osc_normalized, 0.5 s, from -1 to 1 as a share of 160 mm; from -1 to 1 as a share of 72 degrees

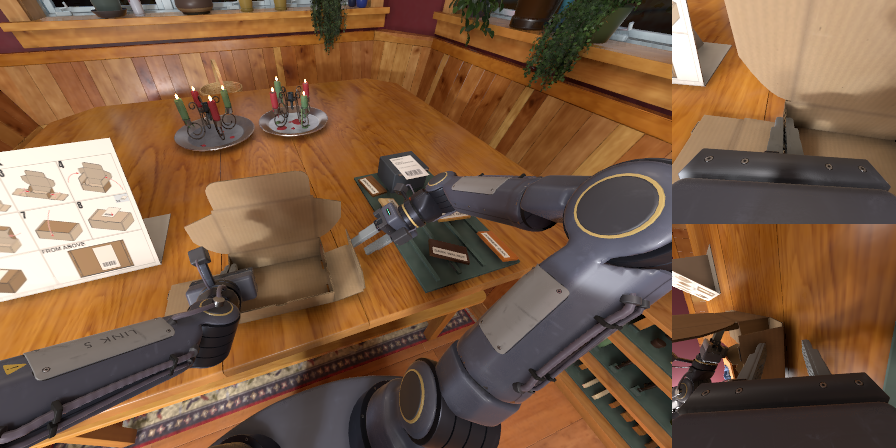R 399 -201 819, 10 76 -64, 2 -65 -76, 51. L 413 106 826, 84 1 -54, 2 -100 0, 2. Base. Head -17 46. Camera 48 -24 1298, 66 -20 -72, -29 -96 0

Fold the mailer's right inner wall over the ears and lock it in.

[0.005, 0.141, 0.043, 0.071, -0.007, -0.014, 0.02, 0.000, 0.000, 0.000, 0.000, 0.000, 0.000, 1.00, 0.000, 0.000, 0.000, 0.000, 0.000]
